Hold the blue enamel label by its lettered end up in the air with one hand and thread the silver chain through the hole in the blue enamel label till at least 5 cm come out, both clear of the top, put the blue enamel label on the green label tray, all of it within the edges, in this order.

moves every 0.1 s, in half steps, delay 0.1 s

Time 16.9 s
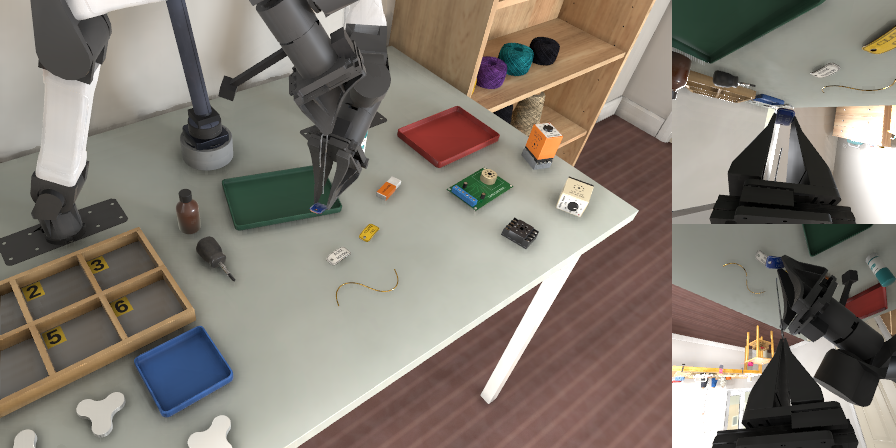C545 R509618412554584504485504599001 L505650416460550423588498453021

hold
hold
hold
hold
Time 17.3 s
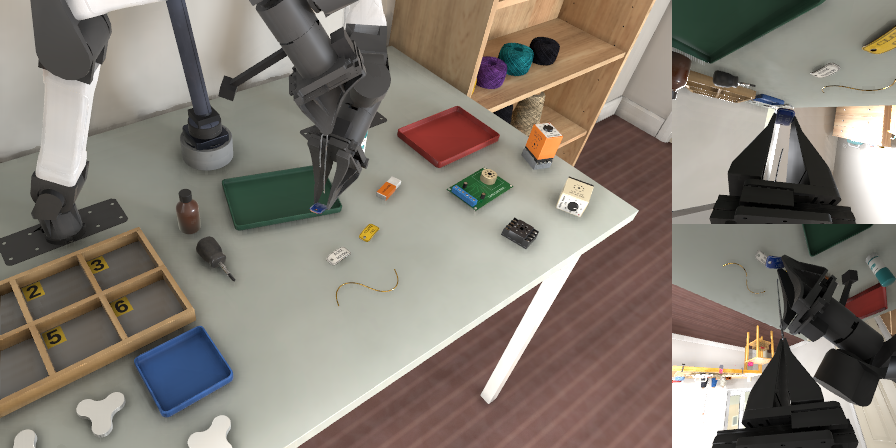C545 R509618412554584504485504599001 L505650416460550423588498453021

hold
hold
hold
hold
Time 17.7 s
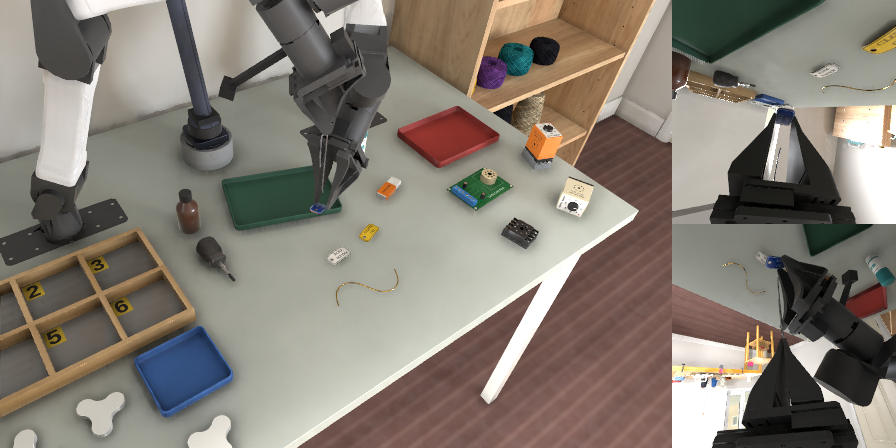C545 R509618412554584504485504599001 L505650416460550423588498453021

hold
hold
hold
hold
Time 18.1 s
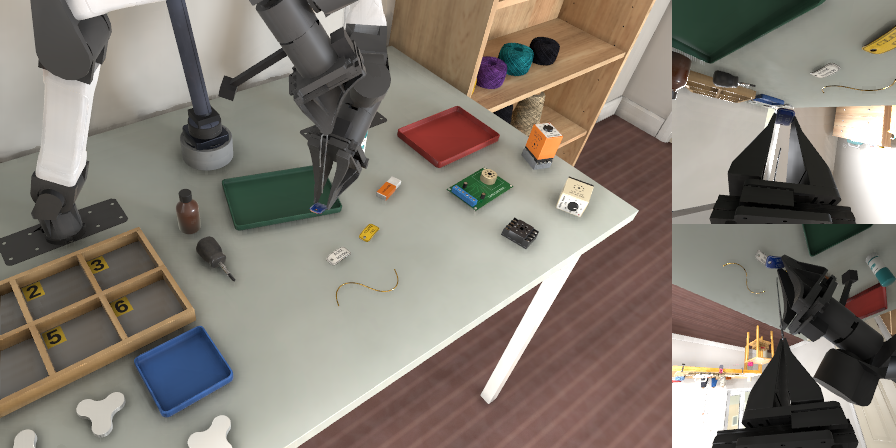C545 R509618412554584504485504599001 L505650416460550423588499453021

hold
hold
hold
L505492497
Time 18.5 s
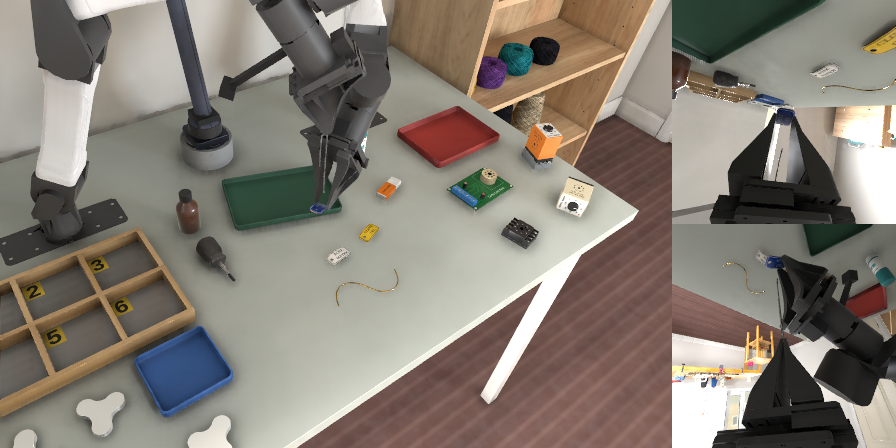C545 R509618412554584504485504599001 L505650416460550423588499453021

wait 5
L511486508496492497500
L517478520499490496500
L523470527497488495500
R489476502 L524470533497486493500
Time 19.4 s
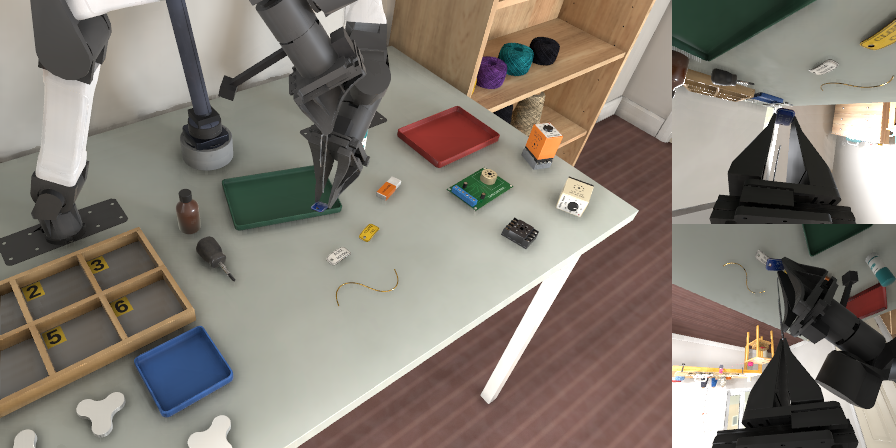C545 R509618412554584504485504599001 L506648416461549422589497454021

L522482531
hold
hold
hold
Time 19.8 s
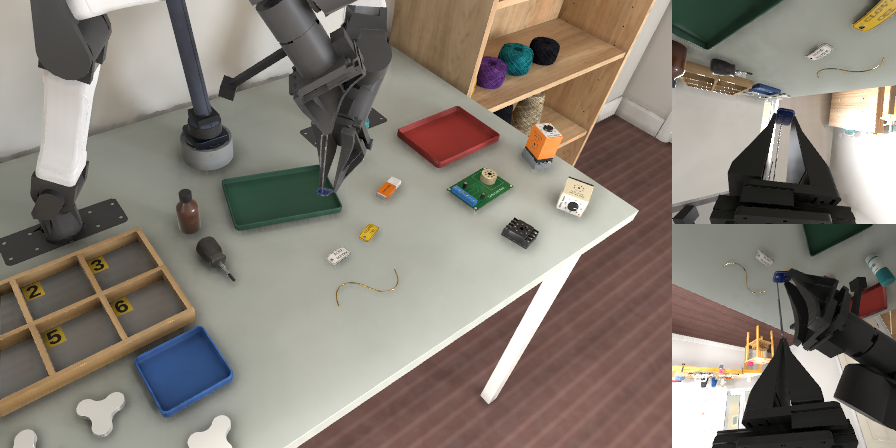C545 R509618412554584504485504599001 L507642419464546419590493457021

L508522510508496500500
L507524505508496500500
L507526504510496500500
L507528504
hold
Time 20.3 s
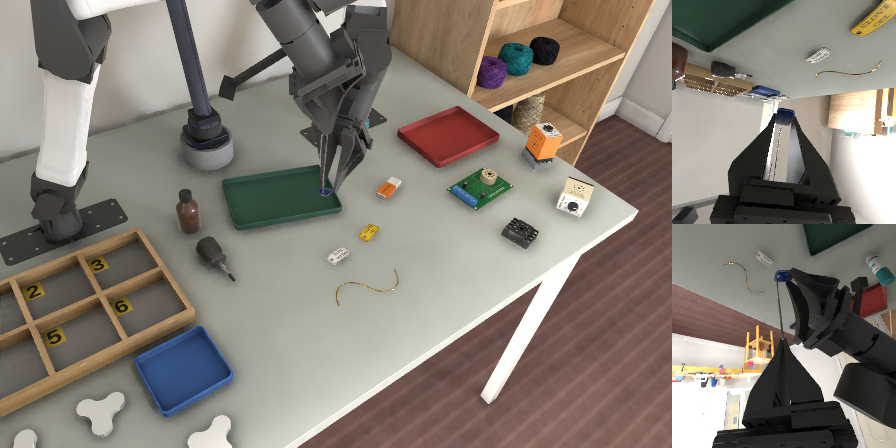C545 R509618412554584504485505599001 L508643419465547419590494457021

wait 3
L507508497502496500500
L505498493496496499500
L506496491
L506494489494496501500
hold
hold
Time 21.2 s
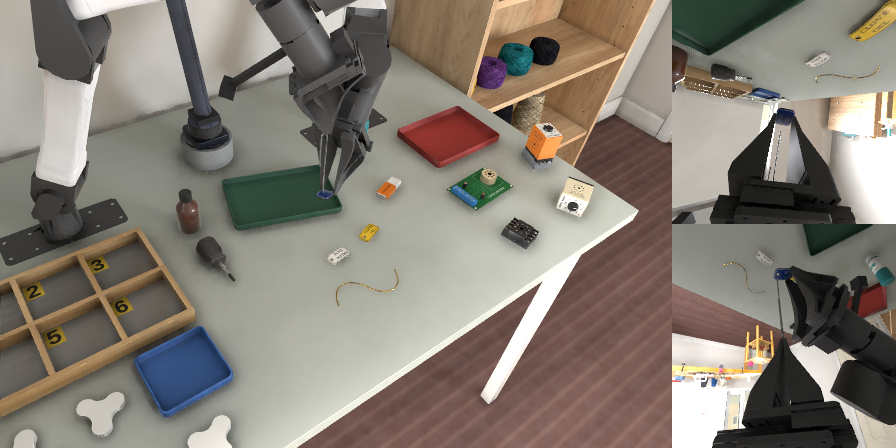C545 R509618412554584504485505599001 L508644419465548420590494457021

hold
hold
L502496498499494504500
L502492502498494508500
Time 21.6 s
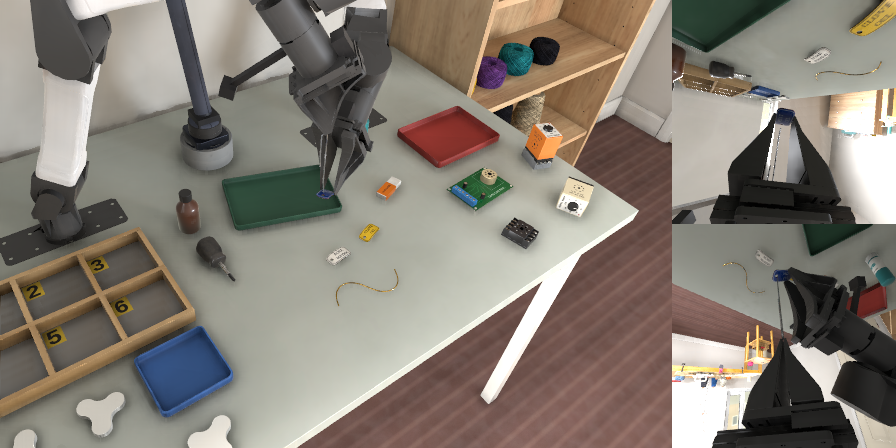C545 R509618412554584504485505599001 L508644419465547419590494457021

L502490502498492508500
L501488504498492510500
L502488502
L502488502
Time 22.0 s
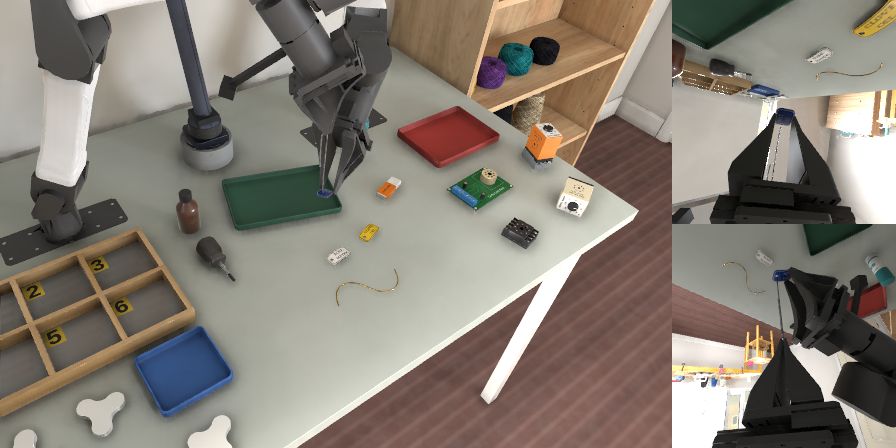C545 R509618412554584504485505599001 L507643419465546419591496458021

hold
L504490503497496504500
L504490501495496503500
L504488501
L504486501
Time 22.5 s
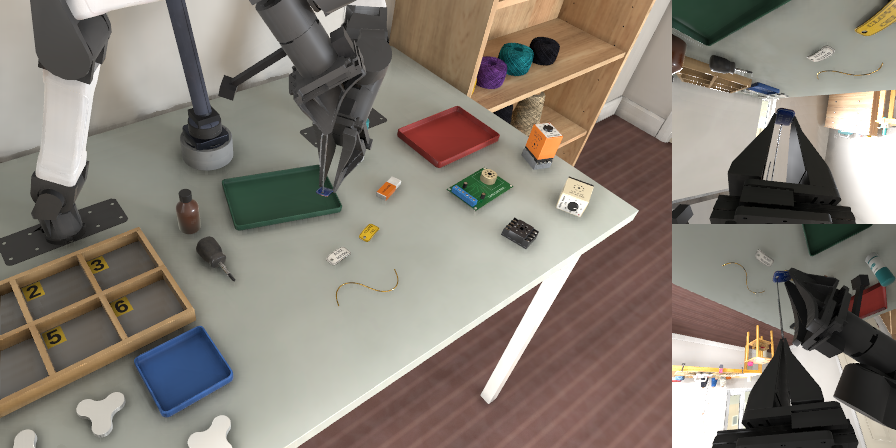C545 R509618412554584504485505599001 L507642419465546418591497459021

L506484501493496503500
L504482503491496502500
L504480503
L504482503
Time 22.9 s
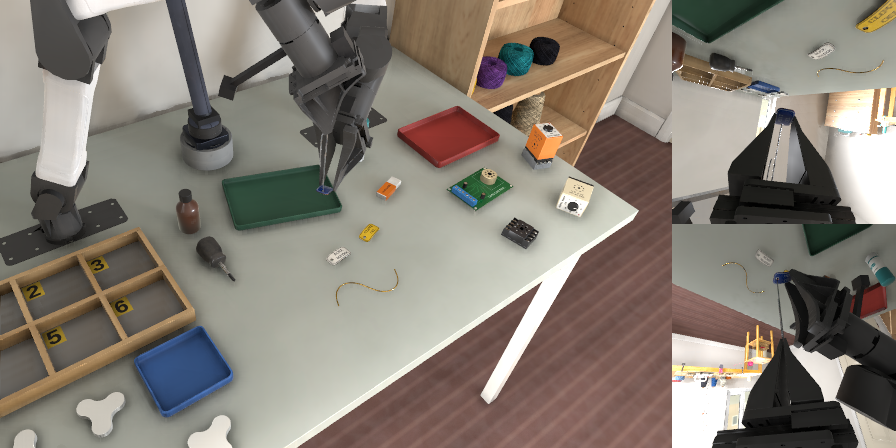C545 R509618412554584504485505599001 L507641419465545418591496459021

hold
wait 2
R494488499499500496500
R498498498501498494500
R497508493501496494500
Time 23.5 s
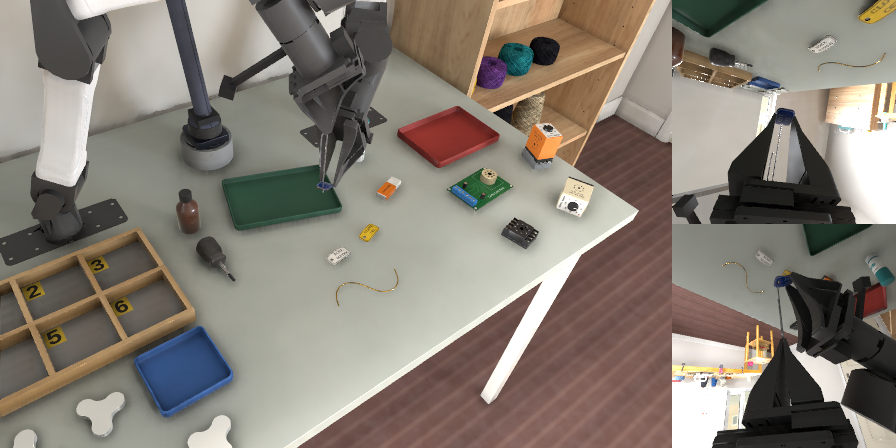C545 R509618412554584504485505599001 L507639419465543417591496459021

R496518489
R496522487
R499524484
R500524482499498484500
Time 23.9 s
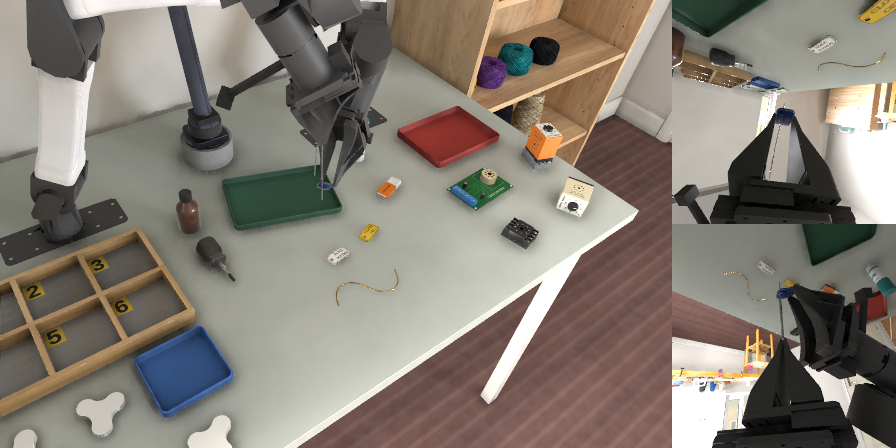C545 R508623411552585505484504599001 L507639419465543417591496459021

R502524482500498478500
R505526487503498466500
R508524489503500452500
R516524493506500440500
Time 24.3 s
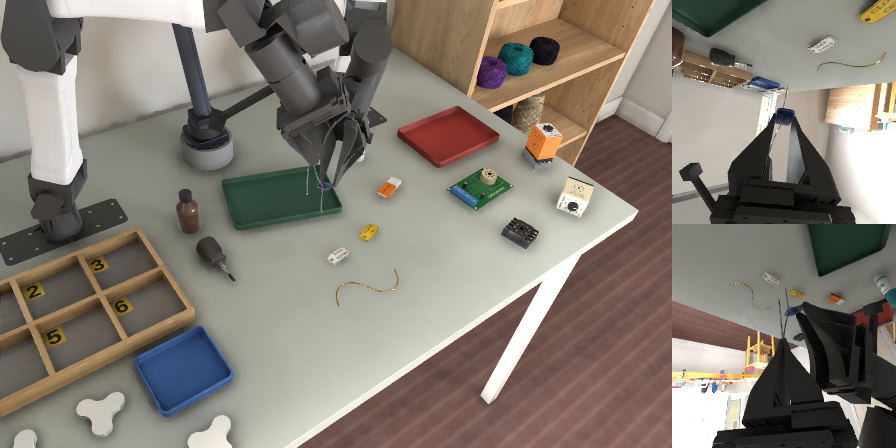C545 R505631409554584505485504599001 L507639419465543417591496459021

R522520494505500432500
R532514494506500428500
R538506491504500429500
R539498489502498439500
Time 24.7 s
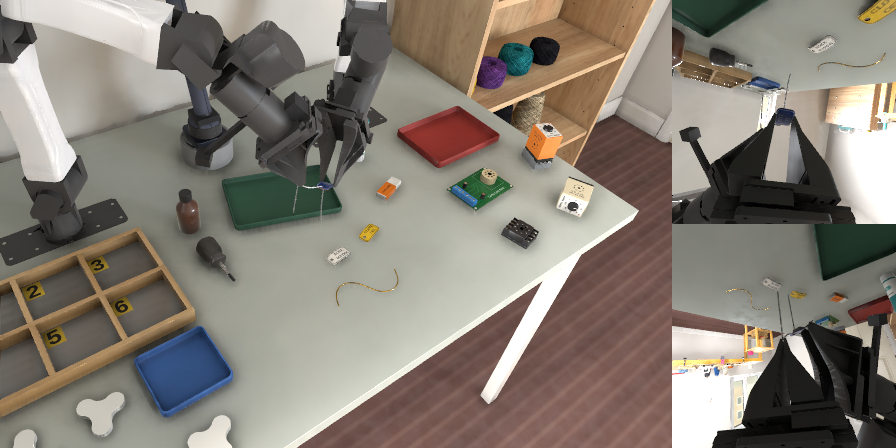C545 R502641408569572506487504599001 L507639419465543417591496459021

R535488487498496451500
R531478488
R527474489
R518474493
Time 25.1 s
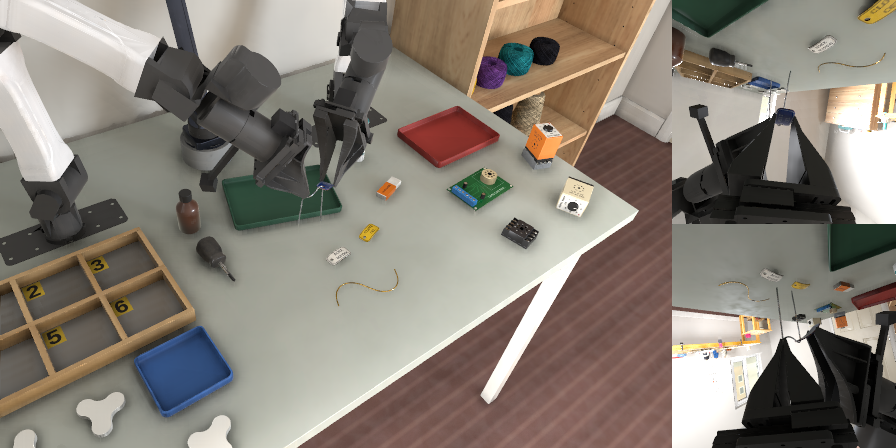C545 R504644407580560506488506599001 L507639419465543417591496459021

hold
hold
hold
hold
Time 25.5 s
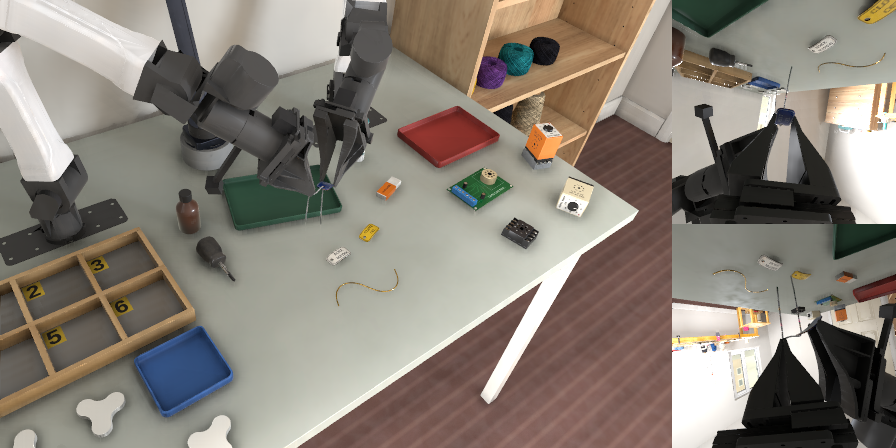C545 R506643406583556506488507599001 L507639419465543417591496459021

hold
R498490498
hold
hold
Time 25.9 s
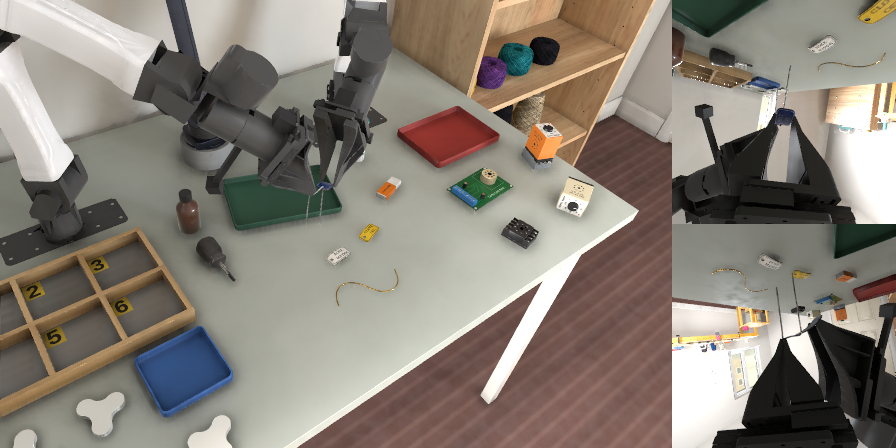C545 R506642406583555506488508599001 L507639419465543417591496459021

hold
hold
hold
hold
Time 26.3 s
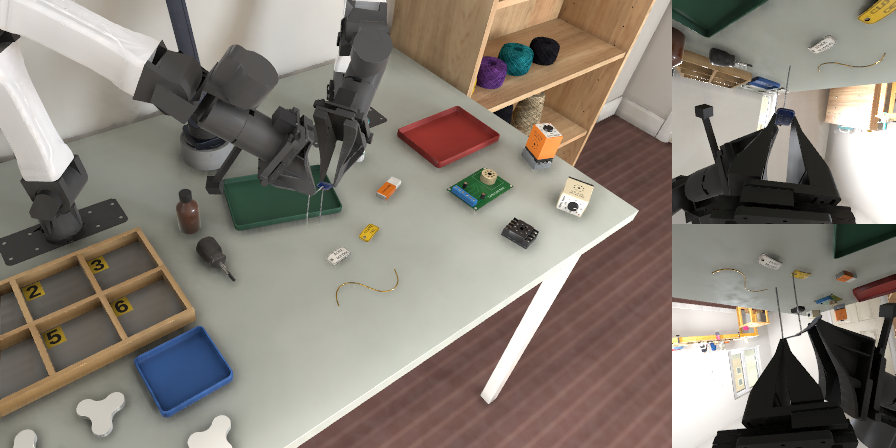C545 R506642406583555506488508599001 L507639419465543417591496459021

hold
hold
hold
hold
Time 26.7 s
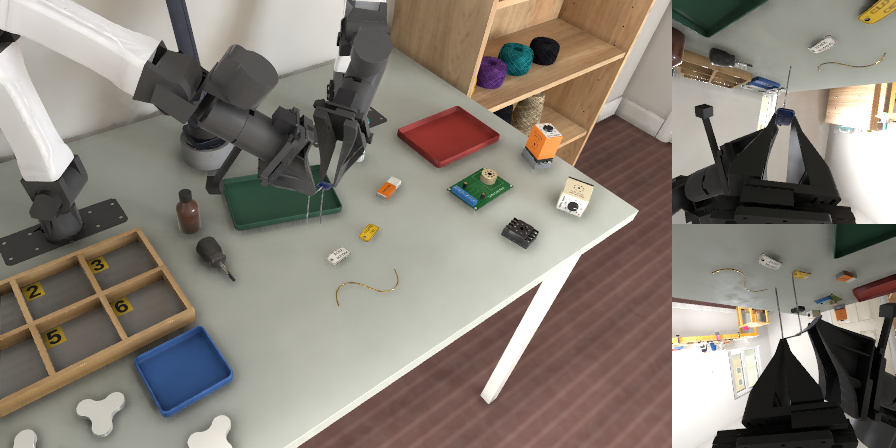C545 R506642406583555506488508599001 L507639419465543417591496459021

hold
hold
hold
hold
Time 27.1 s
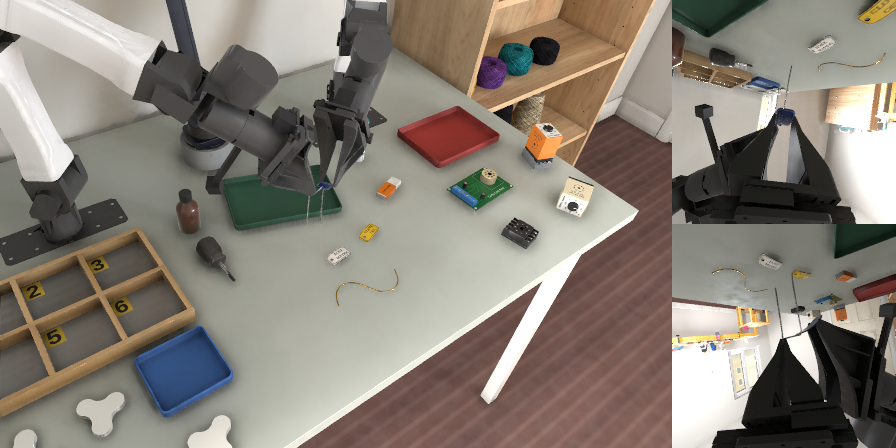C545 R506642406583555506488508599001 L507639419465543417591496459021

hold
hold
hold
hold
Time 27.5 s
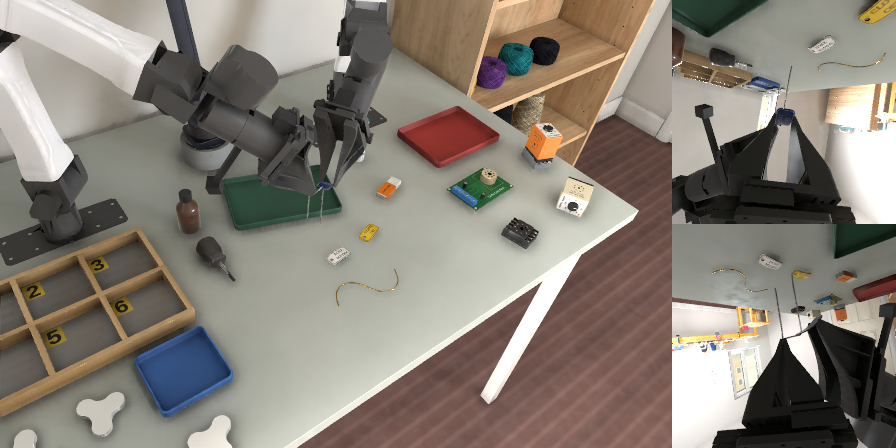C545 R506642406583555506488508599001 L507639419465543417591496459021

hold
hold
hold
hold
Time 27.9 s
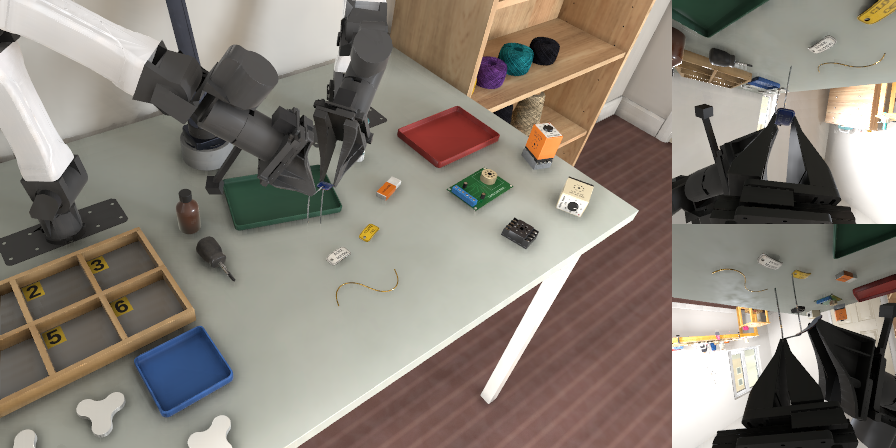C545 R506642406583555506488508599001 L507639419465543417591496459021

hold
hold
hold
hold
